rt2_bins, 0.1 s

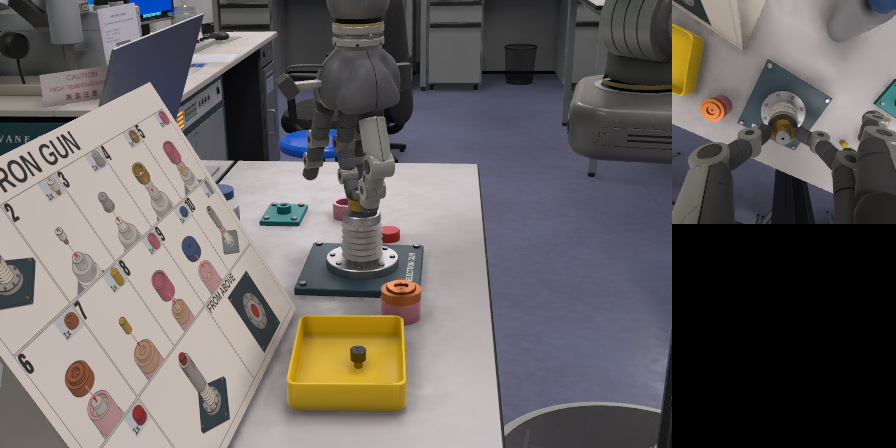R 391 488 110, 0 0 -100, 61 -79 0, 31, tips 0 -29 175, 30 108 170, 0 25 178, -30 96 175. Camera 109 1430 427, 30 -89 -34, -95 -31 -2

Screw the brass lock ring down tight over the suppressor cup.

0 128 127 137 128 128 132 189 128 124 128 128 130 127 128 132 128 128 133 125
